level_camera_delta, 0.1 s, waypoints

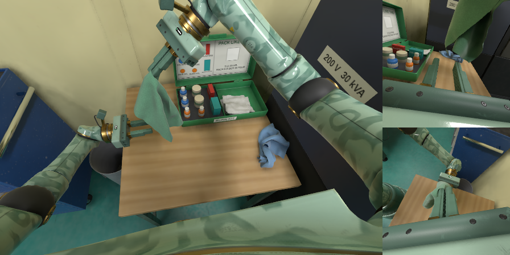R -89 276 354, -70 67 -23, -55 -31 77, 2. L -153 518 351, 98 -2 18, 18 -1 -98, 29. Base. Head -11 56. Camera 687, 0 83 56, 100 0 0

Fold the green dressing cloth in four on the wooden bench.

R500501500500500500502 L523502505502504489500 B500500500 E505499
